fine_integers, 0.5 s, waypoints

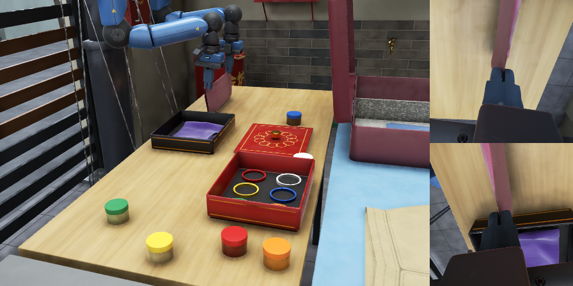R 328 -46 129, -11 0 -99, 99 0 -11, 2. L 328 205 129, -10 0 -99, -99 0 10, 2. Base. Camera 846 -1422 526, -31 86 -39, 94 33 -4
32780,-4618,12943,-21693,-21646,1197,219,32757,20516,12941,21671,-21694,-1057,194,0,0,0

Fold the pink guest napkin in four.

38895,-4667,7049,-20992,-20966,2528,516,38858,20459,7065,20965,-20987,-2439,0,-15,7,1
